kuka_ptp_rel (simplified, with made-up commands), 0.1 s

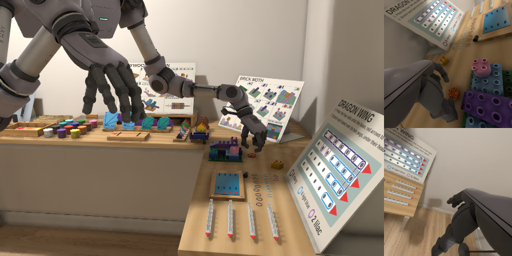R joints 7 24 133 21 -101 16, 451 -330 308, 0 0 -100, 100 0 0, 96, tips 15 -12 123, 26 105 124, 5 106 125, -16 106 122, -40 102 103. L joints 5 24 81 44 -56 -35, 485 398 25, -1 1 -100, -90 43 1, 24, tips 16 -19 109, 23 -74 110, 5 -43 75, -11 -40 66, -27 -38 59. Torso joints 633. Base. Camera 838 -745 414, -46 85 -25, 88 48 -1

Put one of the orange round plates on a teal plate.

R: PTP_REL {A1 -0.05, A2 0.14, A3 0.03, A4 0.10, A5 0.05, A6 0.09}
L: PTP_REL {A1 0.53, A2 -0.66, A3 -2.10, A4 0.21, A5 1.07, A6 -1.50}
L: GRIP(24.8)
